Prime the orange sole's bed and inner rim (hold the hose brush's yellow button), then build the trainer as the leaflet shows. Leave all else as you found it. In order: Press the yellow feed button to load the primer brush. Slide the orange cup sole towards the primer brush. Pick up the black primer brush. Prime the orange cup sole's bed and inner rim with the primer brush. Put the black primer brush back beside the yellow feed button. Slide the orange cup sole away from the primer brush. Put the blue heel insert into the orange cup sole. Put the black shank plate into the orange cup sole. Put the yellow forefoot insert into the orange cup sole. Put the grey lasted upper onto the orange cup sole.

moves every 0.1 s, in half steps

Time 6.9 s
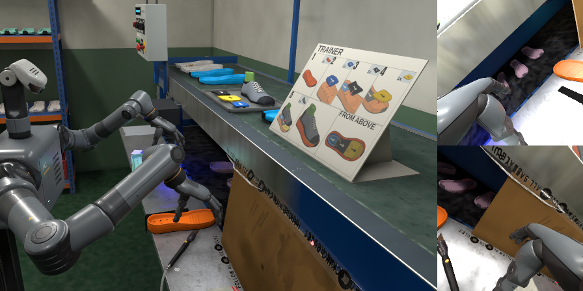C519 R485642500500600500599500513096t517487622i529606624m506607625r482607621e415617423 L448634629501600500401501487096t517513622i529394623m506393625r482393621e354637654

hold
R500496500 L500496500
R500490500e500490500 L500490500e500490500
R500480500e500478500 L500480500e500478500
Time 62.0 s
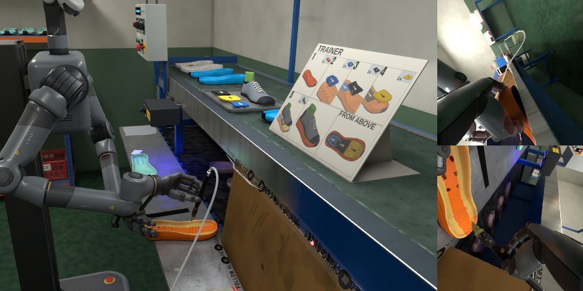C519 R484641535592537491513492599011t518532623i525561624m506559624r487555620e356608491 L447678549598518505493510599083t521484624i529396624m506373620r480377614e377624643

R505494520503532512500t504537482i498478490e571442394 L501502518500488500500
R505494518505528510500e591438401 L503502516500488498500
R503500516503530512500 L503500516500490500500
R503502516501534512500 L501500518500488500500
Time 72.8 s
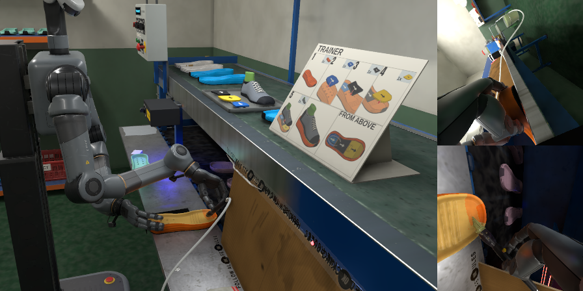C519 R499659551529566431587512548011t517533623i525561624m506560624r487554620e403624508 L448678559595517526472510595083t521484624i529396624m506373620r480376614e369627641

hold
hold
hold
hold
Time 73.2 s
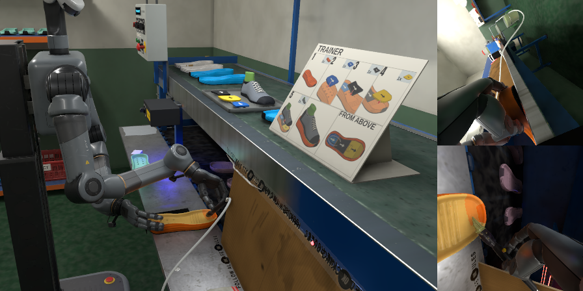C519 R499659551529566431587512548011t517533623i525561624m506560624r487554620e403623508 L448678559595517526472510596083t521484624i529396624m506373620r480376614e369627641

hold
hold
hold
R496496502496512498500
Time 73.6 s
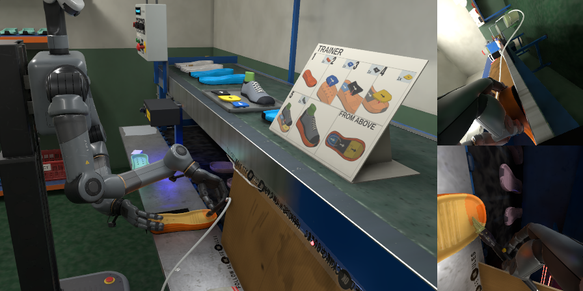C519 R499659551529566431587512548011t517533623i525561624m506560624r487554620e403623508 L448678559595517526472510596083t521484624i529396624m506373620r480376614e369627641

R492492506492522498500
R493490510488526497500
R493488510486530497500
R490488509486532497500
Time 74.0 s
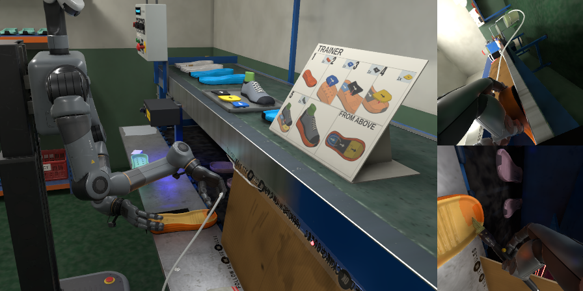C519 R497657552517560422594513530011t517533623i525561624m506560624r487554620e406625517 L448678559595517526472510596083t521484624i529396624m506373620r480376614e369627641

R491488511486532497500
R499488512488528499500
R509490512490522499500
R520496509494514498500
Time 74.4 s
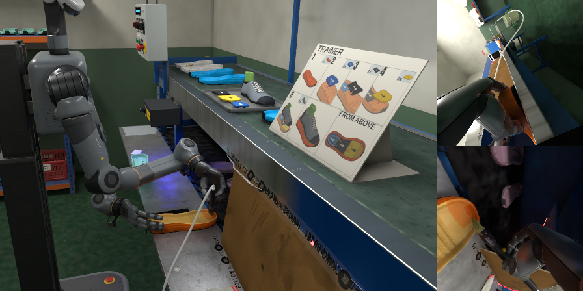C519 R496654554501553415599513509011t517533623i525561624m506560624r487554620e412625528 L448678559595517526472510595083t521484624i529396624m506373620r480376614e369627641

R526500509496504500500
R517500517
R505500526t507536483r500493497
R496500532
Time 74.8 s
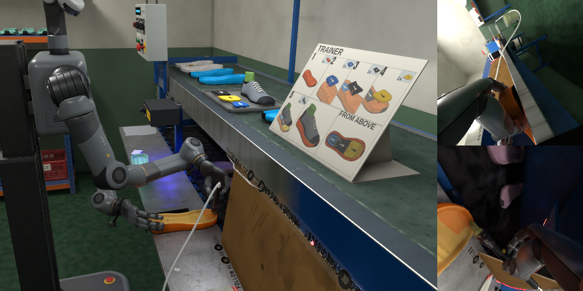C519 R500654557499551414599514507011t516532623i525560624m506560624r487555620e416624532 L448678559595517526472510595083t521484624i529396624m506373620r480376614e369627641

R490500535
R482500533
R473500529
R467500522
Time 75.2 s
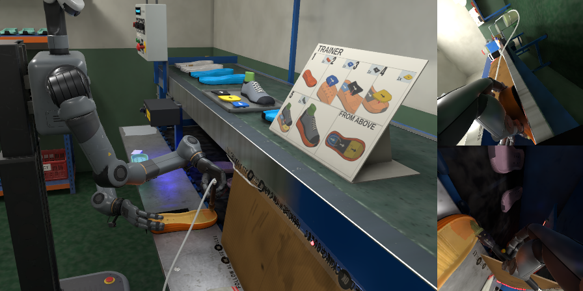C519 R496654564499551414599514507011t517532624i525560624m506559624r487554620e415624536 L448678559595517526472510595083t521484624i529396624m506373620r480376614e369627641

R465500516
R462502508
R462504504m500489494r500498499e481506489
R466506500r500501500
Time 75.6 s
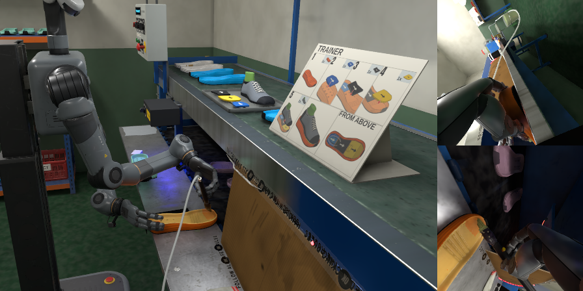C519 R488654566499551414599513507011t520532624i525562624m506558623r487550618e410625535 L448678559595517527471510595083t521484624i529396624m506373620r480376614e369627641

R472504495
R494502498
R516500503t503536482i498478490
R532498504
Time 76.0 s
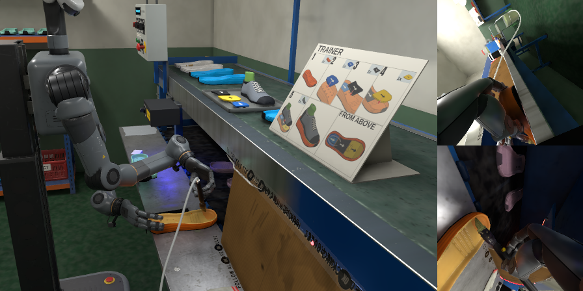C519 R487654566499551414599513507011t518532624i525561624m506559623r487553619e410625535 L448678559595517526472510595083t521484624i529396624m506373620r480376614e369626641

R536498500
R538498496
R538498490
R535498484t506536483i498480491r500496498
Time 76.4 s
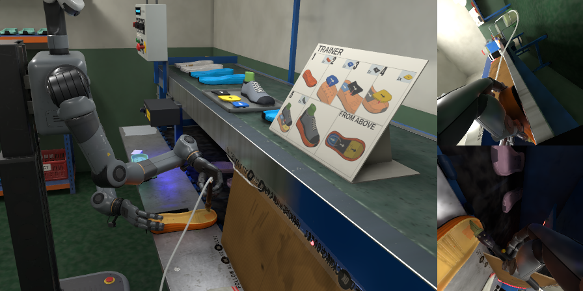C519 R494654565499551414599514507011t516532623i525561624m506559624r487555620e414624536 L448678559595517526472510595083t521484624i529396624m506373620r480376614e369626641

R529500476
R523498471
R516498469
R510498467
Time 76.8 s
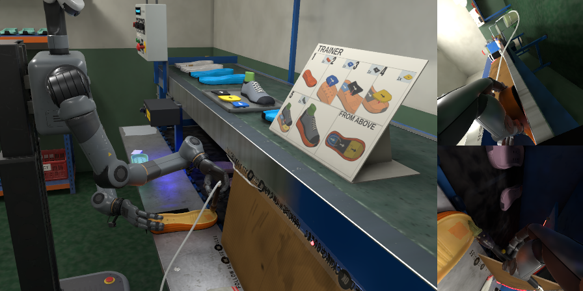C519 R499654559499551414599514507011t516532623i525560623m506560624r487556620e416623533 L448678559595517526472510596083t521484624i529396624m506373620r480376614e369626641

R507498474
R502500494
R497500516
R491500528
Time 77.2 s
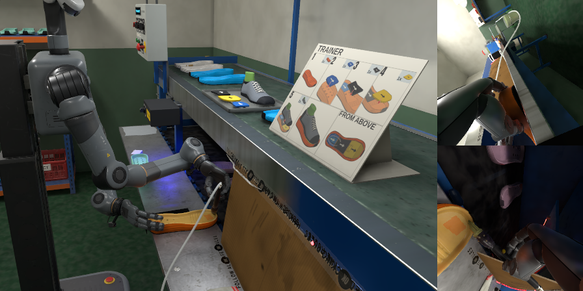C519 R500654557499551414599514507011t516532623i525560624m506560624r487556620e416623532 L448678559595517526472510596083t521484624i529396624m506373620r480376614e369626641

R490500531
R486500531
R479500529
R473500523
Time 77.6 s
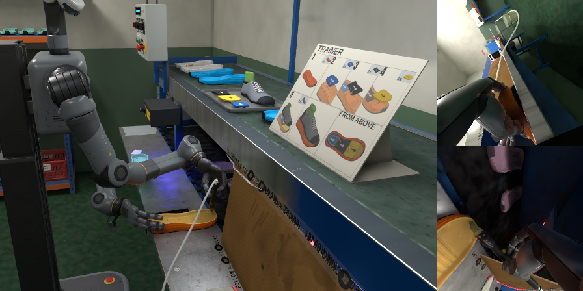C519 R497654563499551414599513507011t516532623i525560624m506560624r487555619e415624536 L448678559595517526472510595083t521484624i529396624m506373620r480376614e369626641

R469500516
R474498493
R481494473
R489482475
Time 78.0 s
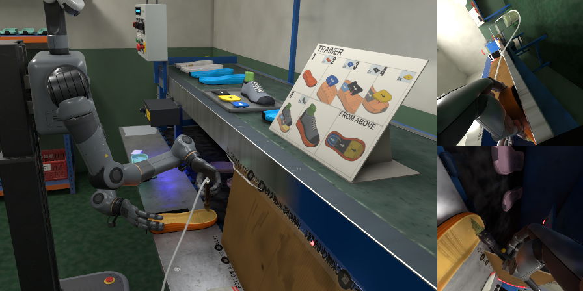C519 R491653563499551414599513507011t517532623i525561624m506559624r487554619e411625534 L448678559595517526472510595083t521484624i529396624m506373620r480376614e369626641

R491472486500498500500
R481472481502488500500t507536483i498480492m500489495r500495498
R464480468504478502500e460508432
R456486456504472502500
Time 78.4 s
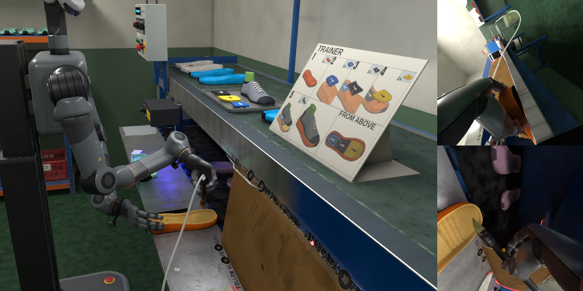C519 R487649558507553416598513516011t518532623i525561624m506559624r487553619e406626525 L448678559595517526472510595083t521484624i529396624m506373620r480376614e369627641

R454492454504470502500
R454494456504470500500
R454494458504472500500
R462494466502476502500
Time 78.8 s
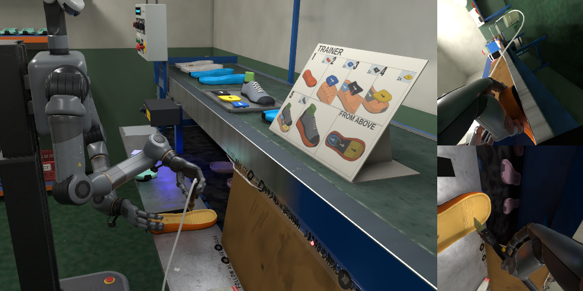C519 R478647548525556421592512538011t519532623i525562624m506559624r487553619e392624505 L448678559595517526472510595083t521484624i529396624m506373620r480376614e369627641

R473494475500482502500
R485498489500490500500t504536483i498479491
hold
R500500500
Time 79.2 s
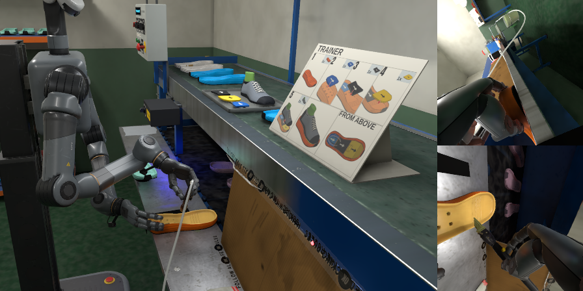C519 R474647545531557424588513546011t518532623i525562624m506559624r487553619e387621498 L448678559595517526472510596083t521484624i529396624m506373620r480376614e369627641

hold
hold
hold
hold
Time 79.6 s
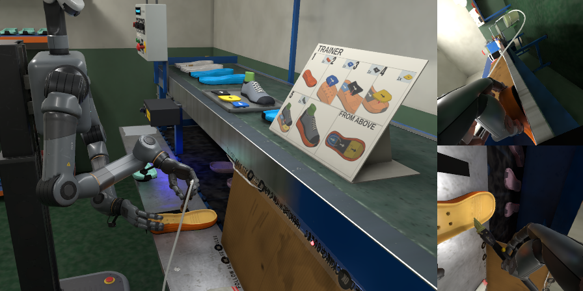C519 R474647545531557424588513546011t518532623i525562624m506559624r487553619e388621498 L448678559595517526472510595083t521484624i529396624m506373620r480376614e369627641

R494502502500488500500
R486504505498476500500
R480506505498468500500
R480508505498464498500t503536484r500496498e489460438
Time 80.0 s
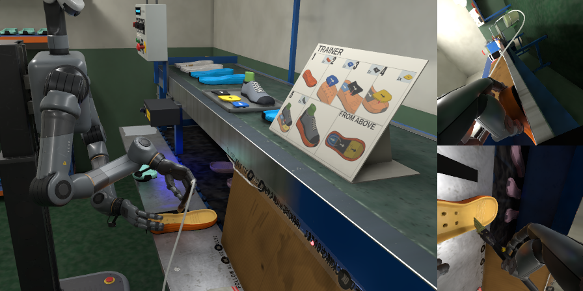C519 R472647546542556429580513558011t518532623i525562624m506559624r487553619e385617491 L448678559595517526472510595083t521484624i529396624m506373620r480376614e369627641

R478508505498462498500
R478508507498462500500
R478508507498462500500
R480508507498462498500
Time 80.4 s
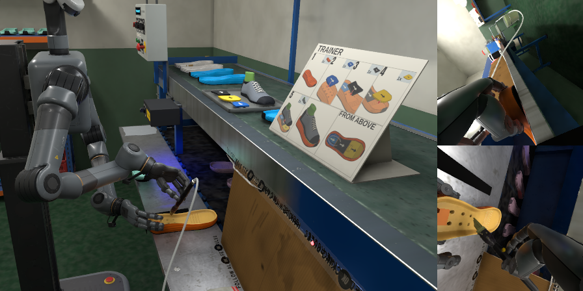C519 R468649548561555443561513578011t518532624i525562624m506559624r487553619e383607479 L448678559595517526472510595083t521484624i529396624m506373620r480376614e369627641

R480506505500462498500
R482508505500462500500
R482508505498464500500
R486508503498466498500
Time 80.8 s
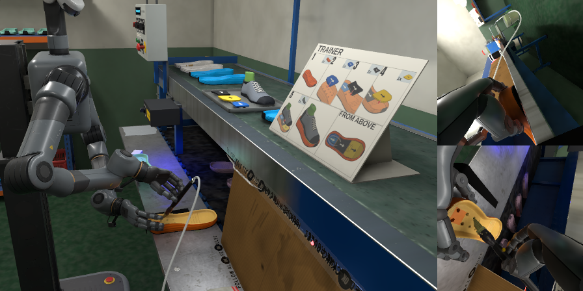C519 R464651550575554461538514592011t518532624i525562624m506559624r487553619e384595469 L448678559595517526472510595083t521484624i529396624m506373620r480376614e369627641

R498514498498474498500
R512520493500486500500e515482489
R518522491
R518518491t503536483m500490496r500495497
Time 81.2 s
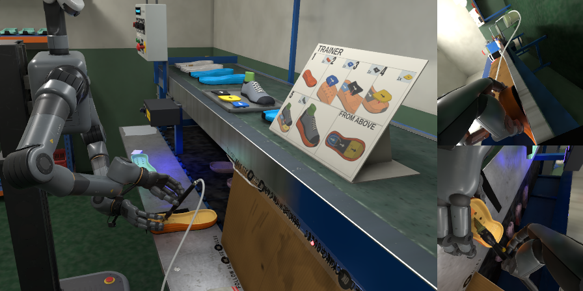C519 R466655549579554471526514596011t518532624i525562624m506559624r487553619e386591466 L448678559595517526472510596083t521484624i529396624m506373620r480376614e369627641

R502512492
R486502491
R476500491
R478500493m500490495r500498499
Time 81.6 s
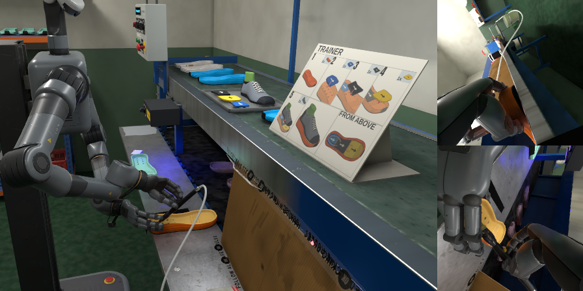C519 R464656547579554471526513596011t516533624i525562624m506559624r487551617e384590466 L448678559595517526472510596083t521484624i529396624m506373620r480376614e369627641

R496502498
R516500503
R526500507
R522502507
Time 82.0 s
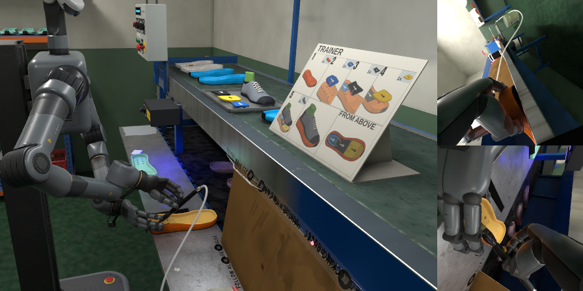C519 R466656547579554471526513596010t516533624i525562624m506559624r487552618e385590466 L448678559595517526472510596083t521484624i529396624m506373620r480376614e369627641

R506500502
R486500495
R478500491
R480502493
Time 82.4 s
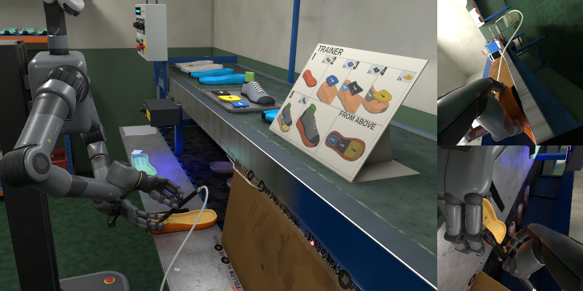C519 R464657547579554471526513596010t516533624i525562624m506559624r487552618e384590466 L448678559595517526472510596083t521484624i529396624m506373620r480376614e369627641

R498502498
R518500505
R528500509
R526498509
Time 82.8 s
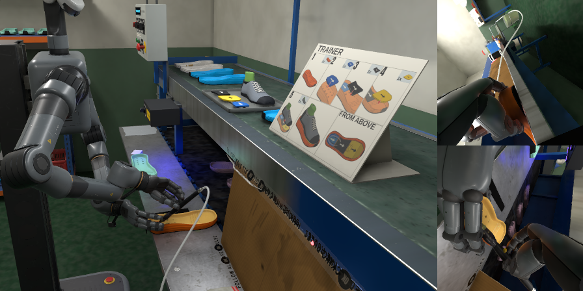C519 R467657547579554471526514596010t516533623i525562624m506559624r487551617e385591467 L448678559595517526472510596083t521484624i529396624m506373620r480376614e369627641

R516482505t506535483i498478490r500502502
R506466502500504500500
R506466500500518500500t508534483m500489495r500501501e510504503
R508474500500530500500
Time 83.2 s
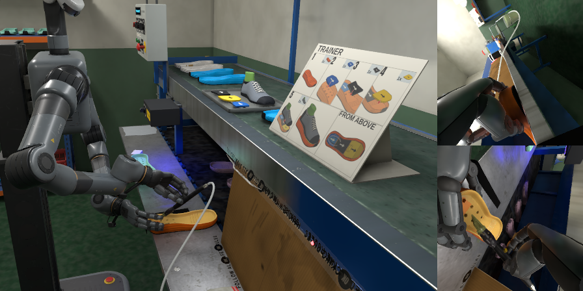C519 R469652547577554466532513594010t515534623i525562624m506560624r487551618e388591467 L448678559595517526472510595083t521484624i529396624m506373620r480376614e369626641

R510482499500536502500
R510486497500536502500
R510488497502536502500
R510486497502536502500
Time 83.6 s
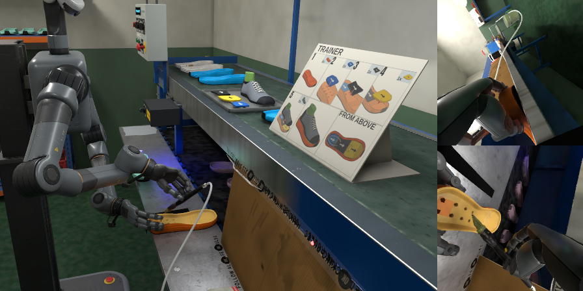C519 R471648546565556448555513582010t516534623i525562624m506560624r487551618e387602474 L448678559595517526472510596083t521484624i529396624m506373620r480376614e369626641

R508488500500532502500
R506492500500526500500t508534484r500499500
R504494500500516500500
hold
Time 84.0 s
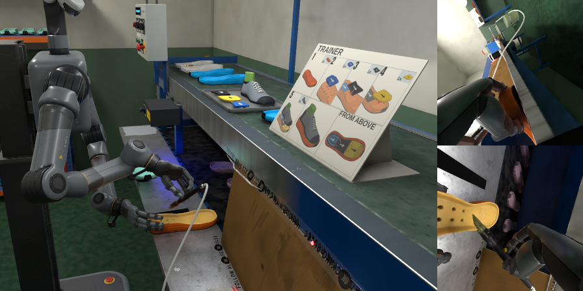C519 R472647546553557437570514571010t516534623i525562624m506559624r487551618e387610482 L448678559595517526472510596083t521484624i529396624m506373620r480376614e369626641

hold
hold
Rr500499500
hold
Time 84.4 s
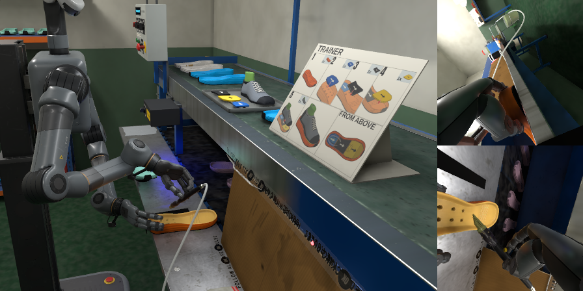C519 R472646546553557437570514570010t516534623i525562624m506559624r487550618e387610482 L448678559595517526472510596083t521484624i529396624m506373620r480376614e369626641

R500500500
hold
hold
R492504504498488498500
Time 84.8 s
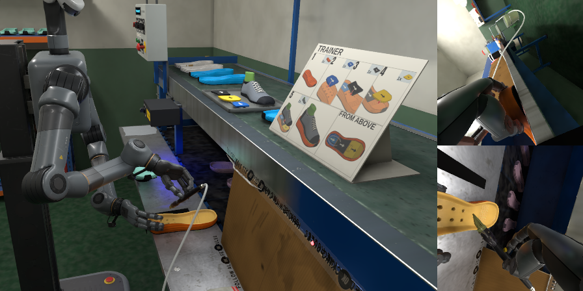C519 R472647546553557437570514570010t516534623i525562624m506559624r487550618e387610482 L448678559595517526472510596083t521484624i529396624m506373620r480376614e369626641

R482508509498476498500
R475512511498470498500
R473514513496466496500
R473514513496464496500
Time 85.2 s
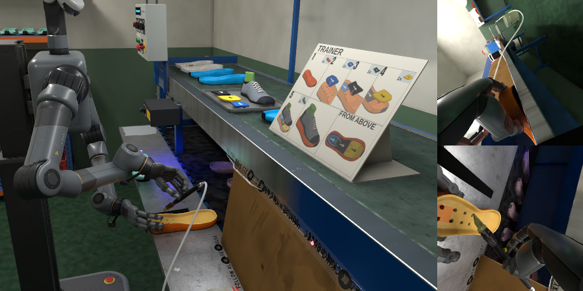C519 R468649548566554448554514583010t516534623i525562624m506559624r487549618e386603475 L448678559595517526472510596083t521484624i529396624m506373620r480376614e369626641

R473514513496462496500e508450460
R473514513498462498500
R479516511498466498500
R494518504498476498500
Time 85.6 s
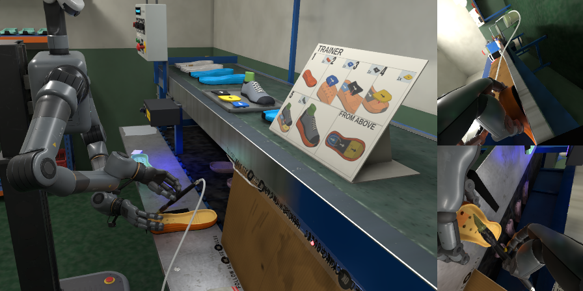C519 R463652552579551466531515594010t517534623i525562624m506559624r487549618e387593468 L448678559595517526472510596083t521484624i529396624m506373620r480376614e369627641

R510520497498488500500t508534484i498477490m500491496
R520520495
R520518495500498500500
R509510489
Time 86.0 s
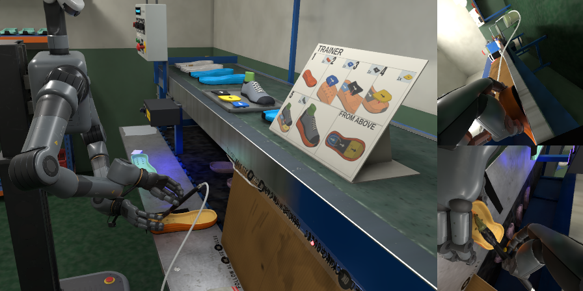C519 R466656551581551471525515596010t517534623i525562624m506559624r487549618e389592467 L448678559595517526472510596083t521484624i529396624m506373620r480376614e369627641

R499502482
R495500478t506534483i498476489m500490495r500504502
R495500480
R500500496m500491496r500502501
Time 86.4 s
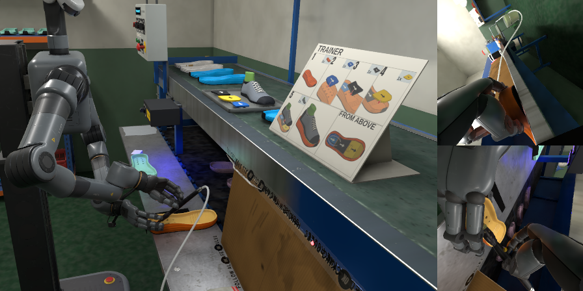C519 R465657547581551471525515596010t517534623i525562624m506559624r487551619e388589465 L448678559595517526472510596083t521484624i529396624m506373620r480376614e369627641

R505500516
R507500526
R507500522t507534484r500500499
R500500504
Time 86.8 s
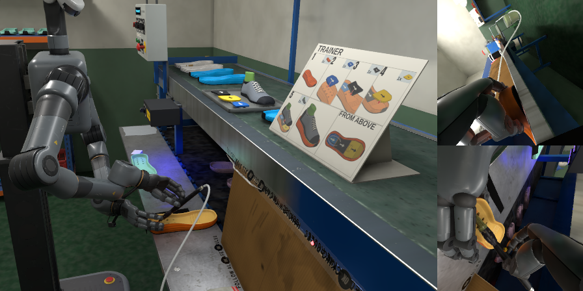C519 R466657551581551471525515596010t517534623i525562624m506559624r487551619e389593468 L448678559595517526472510596083t521484624i529396624m506373620r480376614e369627641

R495500484m500490496r500501501
R495500476
R495500480
R500500496
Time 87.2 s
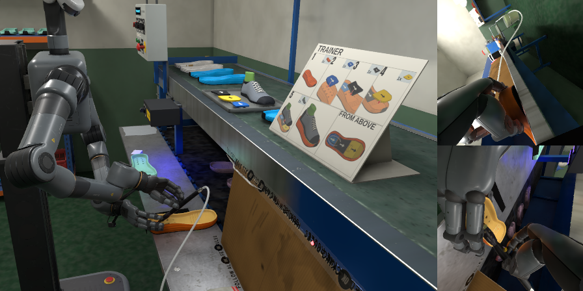C519 R465657547581551471525515596010t517534623i525562624m506559624r487552619e388589466 L448678559595517526472510596083t521484624i529396624m506373620r480376614e369627641

R505500514
R507500524
R507500522
R502500504
